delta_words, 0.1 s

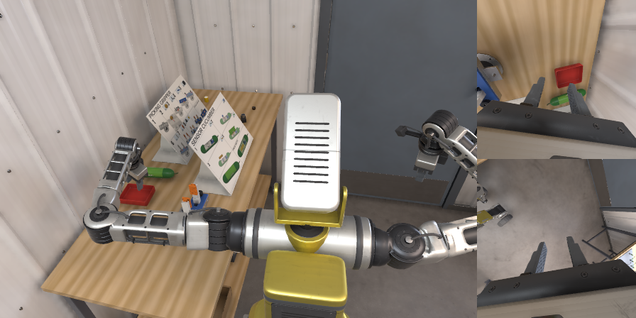R 491 700 746, 15 96 25, 51 -29 81, 40. L -446 829 904, -20 96 22, -81 -29 52, 45. Base. Camera 1883, -5 63 77, 100 7 0

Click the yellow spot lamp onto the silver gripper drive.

R right 1 down 1 tipaway 0 L right 1 away 1 tipaway 0 B500500469
